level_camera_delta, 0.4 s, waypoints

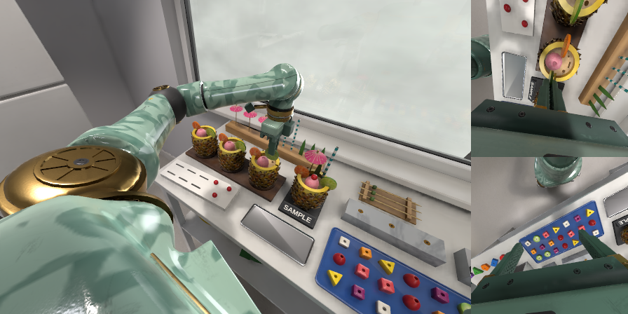R 352 317 -15, 0 100 1, -62 -1 78, 110. L 118 373 440, 0 100 0, 58 0 81, 4. Base. Head 52 42. Camera 568, 0 67 74, 100 0 0

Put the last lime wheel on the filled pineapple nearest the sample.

R500499500499500500500 L515519499500500499496 B500500500 E499500
